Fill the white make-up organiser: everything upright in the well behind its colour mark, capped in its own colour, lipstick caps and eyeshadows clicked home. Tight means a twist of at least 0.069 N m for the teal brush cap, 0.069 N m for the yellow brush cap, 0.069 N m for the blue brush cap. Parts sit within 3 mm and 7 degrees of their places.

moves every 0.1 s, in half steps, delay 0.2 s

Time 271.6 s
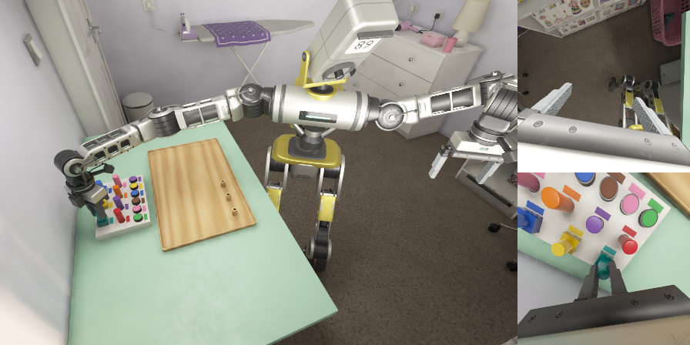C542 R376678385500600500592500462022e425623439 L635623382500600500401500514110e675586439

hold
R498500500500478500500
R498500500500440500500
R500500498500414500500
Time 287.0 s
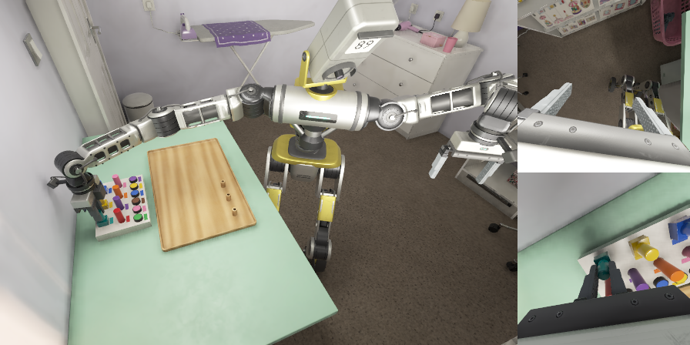C542 R376679385500600500487500599019e425622438 L635623382500600500401500514110e675586439

R500504500500602500500
R500502500500602500500
R500502500500600500500
R500502500500600500500
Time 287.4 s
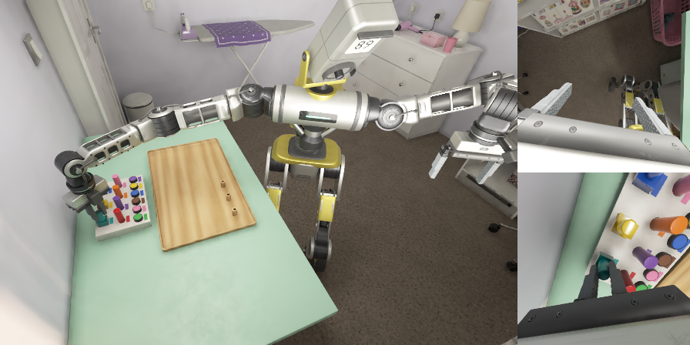C542 R376679385500600500555500583019e425622439 L635623382500600500401500514110e675586439

R500502500500600500500
R500502500500600500500
R498502500500600500500
R498502500500594500500
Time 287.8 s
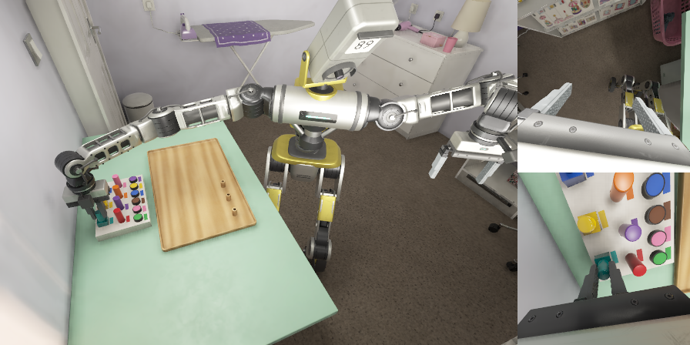C542 R376679385500600500597500524019e425623439 L635623382500600500401500514110e675586439

R498502500500560500500
hold
hold
hold
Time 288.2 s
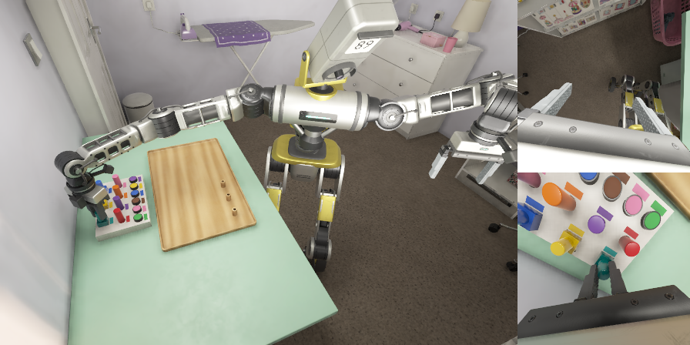C542 R376679386500600500593500463019e425623438 L635623382500600500401500514110e675586439

R500502500500500500509
R500500500
hold
hold
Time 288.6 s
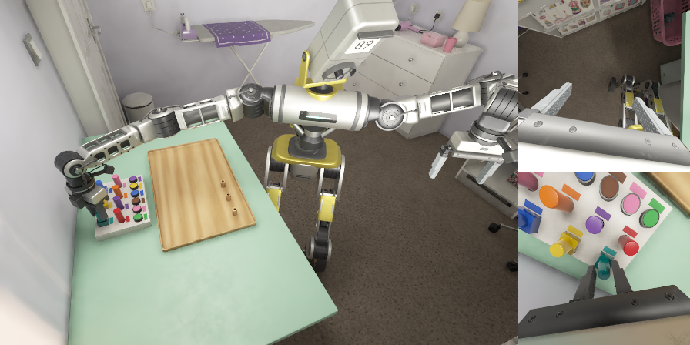C542 R376679386500600500592500462028e425623438 L635623382500600500401500514110e675586439

R500500498500478502500
R500500498500438500500
R500500500500408500500
R500500500500398500500
R500500502500398500500
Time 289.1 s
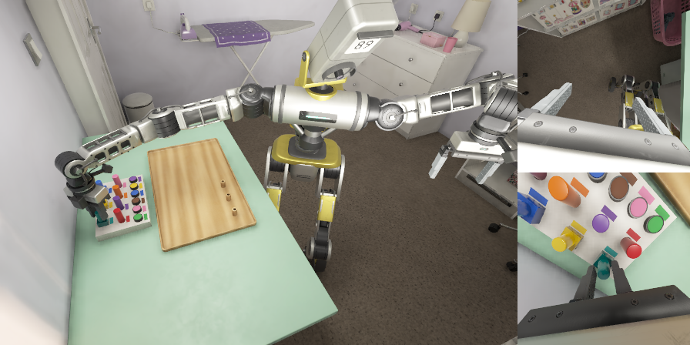C542 R376679385500600500598500482028e425623438 L635623382500600500401500514110e675586439

R500500500500398500500
R500500500500398500500
R500500500500398500500
R500500500500398500500
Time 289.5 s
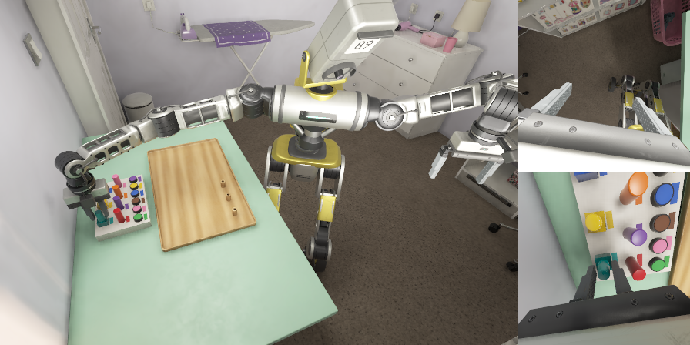C542 R376679385500600500584500554028e425622439 L635623382500600500401500514110e675586439

R500500500500398500500
R500500500500398500500
R500500500500398500500
R500500500500420500500
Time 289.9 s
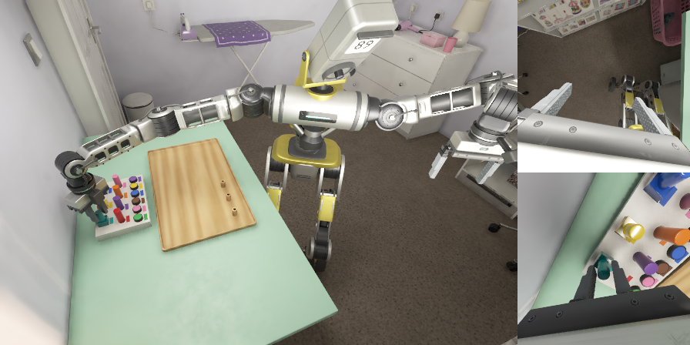C542 R376679385500600500525500597028e425622439 L635623382500600500401500514110e675586439

R500500500500460500500
hold
hold
R500500500500500500488
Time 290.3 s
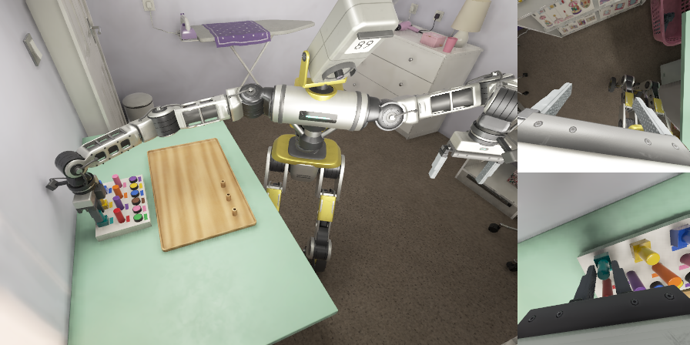C542 R376679385500600500470500595028e425622439 L635623382500600500401500514110e675586439

hold
hold
hold
hold
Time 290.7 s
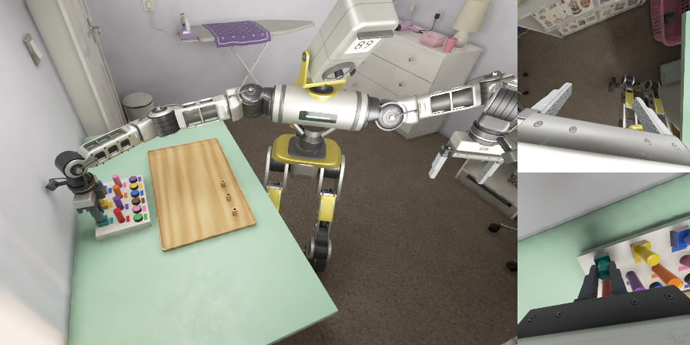C542 R376679385500600500470500595019e425622439 L635623382500600500401500514110e675586439

R500502500
R500502500500524500500
R500502500500564500500
R500502500500592498500
R500502500500600498500
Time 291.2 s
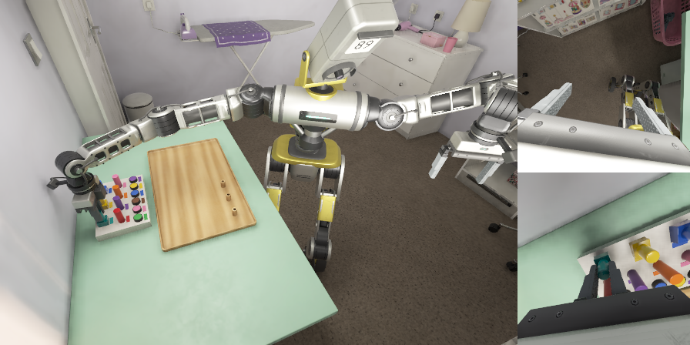C542 R376679385500600500482500598019e425622439 L635623382500600500401500514110e675586439

R500502500500602500500
R500502500500602500500
R500502500500602500500
R500502500500602500500
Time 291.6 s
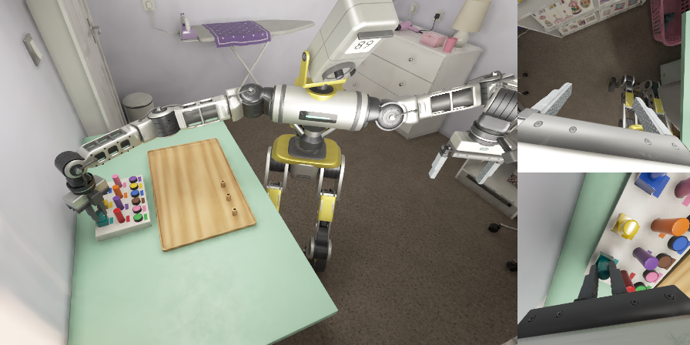C542 R376679385500600500553500585019e425622438 L635623382500600500401500514110e675586439

R498502500500602500500
R498502500500602500500
R498502500500602500500
R500502500500604500500
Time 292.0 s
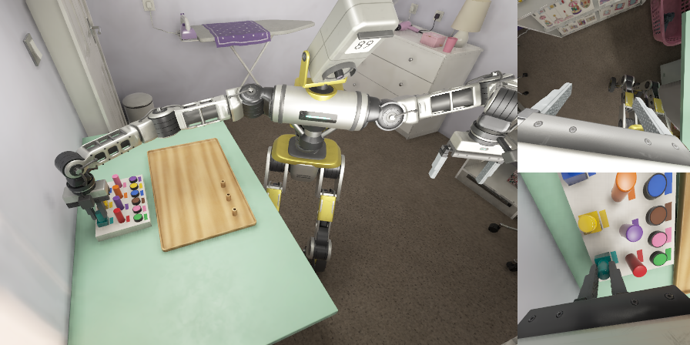C542 R376679385500600500597500526020e425623438 L635623382500600500401500514110e675586439

R498502498500582500500
R498502498500542500500
hold
hold
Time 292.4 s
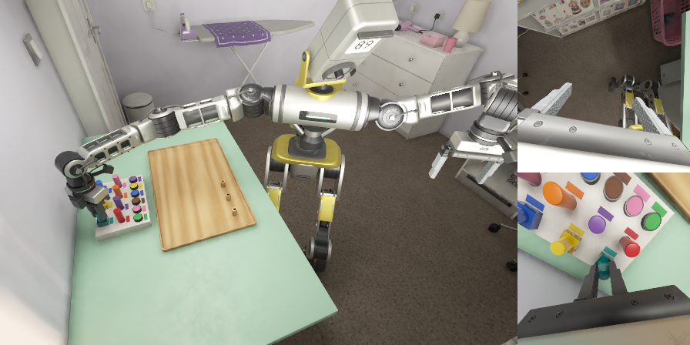C542 R376679386500600500593500464020e425623438 L635623382500600500401500514110e675586439

R498502500500500502510
R498502500500500502509
hold
hold
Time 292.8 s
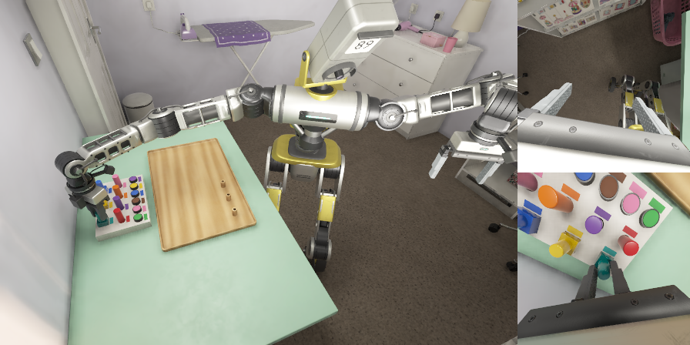C542 R376680385500600500592500462029e425623438 L635623382500600500401500514110e675586439

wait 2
R500488500
R500472500
R500450500
R502432500500500500511
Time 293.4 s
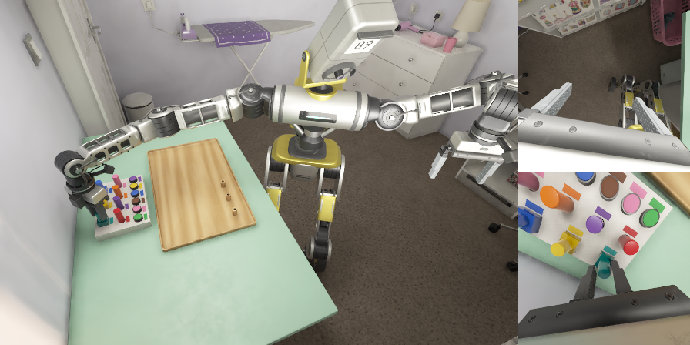C542 R376678386500600500592500462028e425623439 L635623382500600500401500514110e675586439

R506418502
R512410507500500500512
R521410515
R533420522500500498508
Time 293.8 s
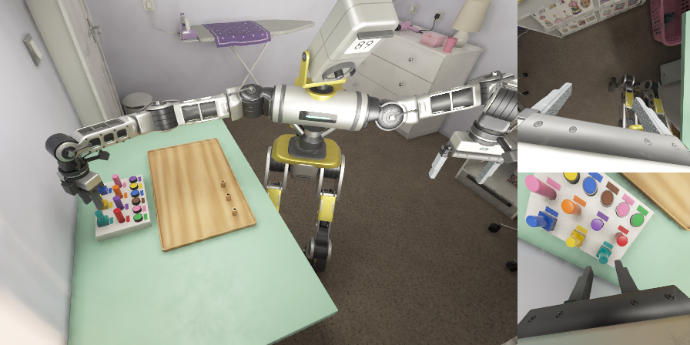C542 R377663386500600500592500462049e424618440 L635623382500600500401500514110e675586439

R548450531
R556480535500500500503
R546496529
R533500518
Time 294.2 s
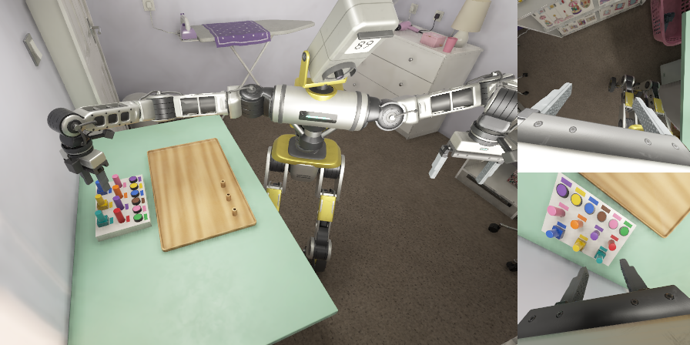C542 R385649391500600500592500462060e422614448 L635623381500600500401500514110e675586439

R518502507
hold
hold
hold
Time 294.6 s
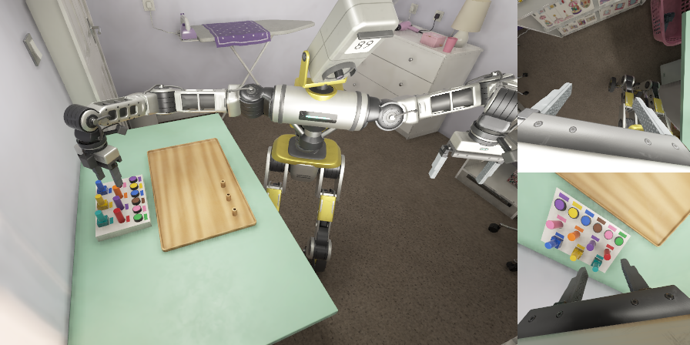C542 R391648394499600500592501462060e421613457 L635623382500600500401500514110e675586439

hold
hold
hold
hold
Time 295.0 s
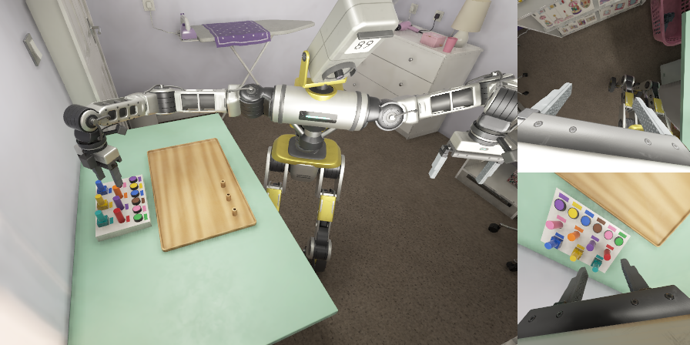C542 R391649394500600500592500462060e421613457 L635623382500600500401500514110e675586439

hold
hold
hold
hold
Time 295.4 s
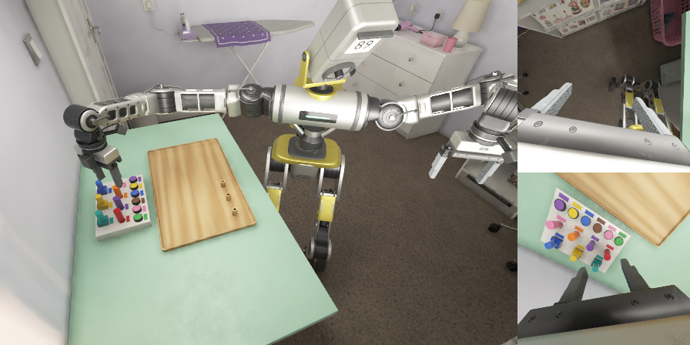C542 R391649394500600500592500462060e421613457 L635623382500600500401500514110e675586439

done
